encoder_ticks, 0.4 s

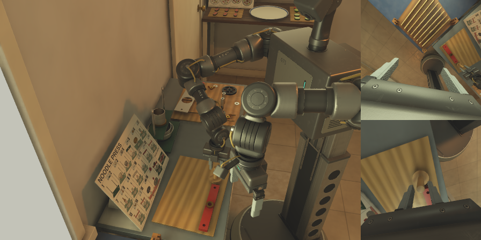R joints 79 6 -114 105 -68 -16 137, 393 -59 87, 0 0 -100, -78 63 0, 35. L joints -40 142 44 95 -77 36 135, 517 391 472, 0 0 -100, 0 -100 0, 110. Torso joints 837. Base. Camera 831 888 1168, -22 -76 -61, -95 31 -4
2952,2115,754,3244,1269,1861,3607,35,1597,3658,2546,3128,1171,2459,3582,110,837,0,0,2048

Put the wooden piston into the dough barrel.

2952,2116,754,3244,1269,1861,3606,0,1597,3658,2546,3128,1171,2459,3582,110,837,0,0,2048
